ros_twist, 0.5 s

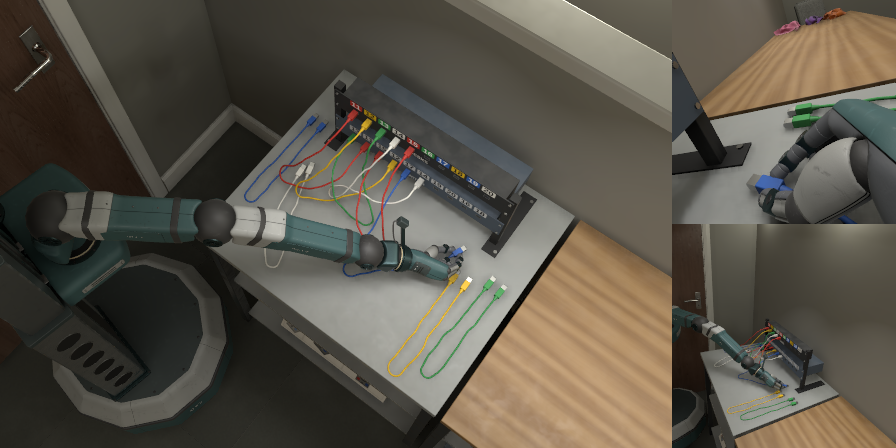R 719 -583 812, 85 -4 -53, -4 -100 2, 2, tips 16 34 123, 17 58 124, 6 44 70. Base. Camera 111 -866 2480, 25 29 -92, 75 -67 -1

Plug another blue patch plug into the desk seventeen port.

twist: {linear: {x: 0.000, y: 0.000, z: 0.001}, angular: {x: 0.00, y: 0.00, z: 0.00}}
gripper: {position: 0.000}
thumb: {thumb_x: 0.000, thumb_y: 0.003, thumb_z: 0.001}
index: {index_x: 0.001, index_y: -0.002, index_z: 0.000}
middle: {middle_x: 0.000, middle_y: 0.000, middle_z: -0.009}
cmd_vel: {linear: {x: 0.000, y: 0.000}, angular: {z: -0.002}}
